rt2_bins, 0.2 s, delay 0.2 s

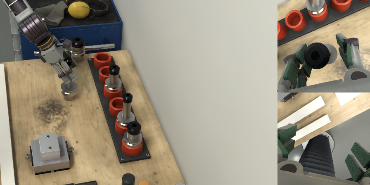R 505 50 242, 0 0 -100, 0 -100 0, 112. L 503 549 129, 40 31 -86, 62 -78 0, 64. Camera 1283 -491 1192, -32 68 -66, 87 49 8

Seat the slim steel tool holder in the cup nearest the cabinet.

0 128 128 128 128 128 128 0 128 129 128 128 128 128 203
